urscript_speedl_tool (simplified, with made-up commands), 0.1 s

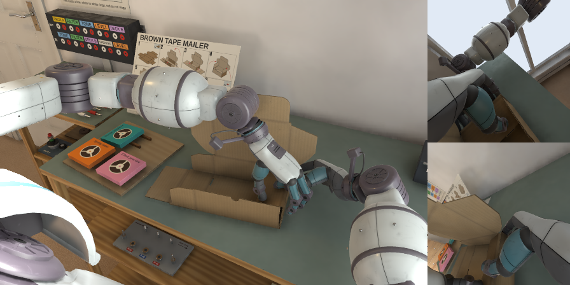R 145 657 703, -94 34 10, 21 32 92, 49, tips 38 11 153, 22 104 155, 8 55 81. L 115 637 617, 0 100 0, -84 0 54, 56, tips 21 -19 153, 30 -94 154, 6 -96 154. Base. Camera 710, -4 59 81, 100 6 0

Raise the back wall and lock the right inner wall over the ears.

right: speedl(in_tool([0.000, 0.000, 0.000, 0.00, 0.00, 0.00]), a=5)
right: rq_move(182)
right: set_thumb([0.000, 0.000, 0.000])
right: set_index([0.000, 0.000, 0.000])
right: set_middle([0.000, 0.000, 0.000])
left: speedl(in_tool([-0.002, -0.009, 0.052, 0.00, 0.00, 0.00]), a=5)
left: rq_move(152)
left: set_thumb([0.003, -0.011, -0.001])
left: set_index([0.000, 0.015, 0.000])
left: set_middle([0.000, 0.016, 0.000])
set_base([0.000, 0.000, 0.00])
